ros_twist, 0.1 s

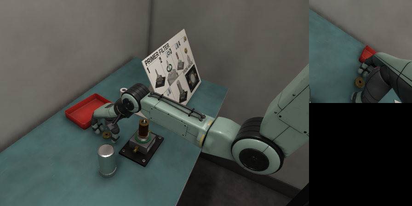R 590 -170 18, 0 1 -100, 92 -40 0, 59, tips 19 18 148, 30 96 149, 8 96 149, -14 49 78. Camera 326 337 636, 14 -77 -63, -96 -25 9

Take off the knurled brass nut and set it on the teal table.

twist: {linear: {x: 0.005, y: 0.004, z: 0.014}, angular: {x: 0.00, y: 0.00, z: 0.00}}
gripper: {position: 0.056}
thumb: {thumb_x: 0.000, thumb_y: 0.000, thumb_z: 0.000}
index: {index_x: 0.002, index_y: -0.026, index_z: 0.000}
middle: {middle_x: 0.000, middle_y: -0.012, middle_z: 0.008}
ring: {ring_x: 0.000, ring_y: 0.000, ring_z: 0.000}
